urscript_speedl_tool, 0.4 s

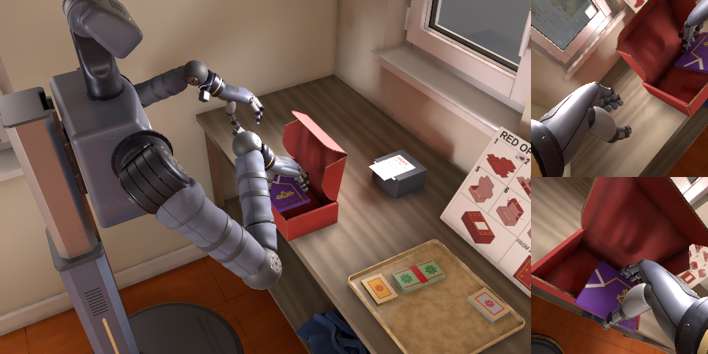R 7 944 1110, 0 100 0, 90 0 43, 96, tips 14 -10 124, 21 101 126, 4 100 125, -12 99 122, -27 95 107. L -98 874 1351, 17 98 2, -98 17 -9, 44, tips 15 -17 125, 21 -76 126, 4 -76 125, -12 -77 122, -28 -79 109. Base. Camera 1808, -3 63 78, 100 5 0

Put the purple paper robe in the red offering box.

speedl(in_tool([0.062, 0.037, 0.004, -0.01, 0.00, 0.00]), a=5) # right
rq_move(41) # right
set_thumb([0.000, 0.000, 0.000]) # right
set_index([0.000, 0.000, 0.000]) # right
set_middle([0.000, 0.000, 0.000]) # right
set_ring([0.000, 0.000, 0.000]) # right
set_little([0.000, 0.000, 0.000]) # right
speedl(in_tool([0.000, 0.000, 0.000, 0.00, 0.00, 0.00]), a=5) # left
rq_move(137) # left
set_thumb([0.000, 0.000, 0.000]) # left
set_index([0.000, 0.000, 0.000]) # left
set_middle([0.000, 0.000, 0.000]) # left
set_ring([0.000, 0.000, 0.000]) # left
set_little([0.000, 0.000, 0.000]) # left
set_base([0.000, 0.000, 0.000])
